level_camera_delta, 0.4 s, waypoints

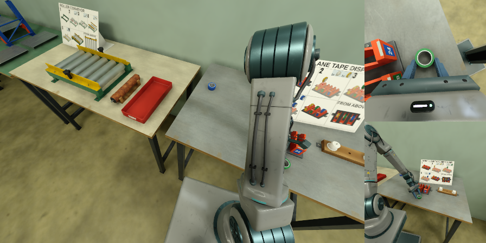R 431 649 256, 38 86 -33, -66 0 -75, 47. Base. Camera 665, 0 81 58, 100 0 0

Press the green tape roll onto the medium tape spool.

R517463501500500499490 B500500500
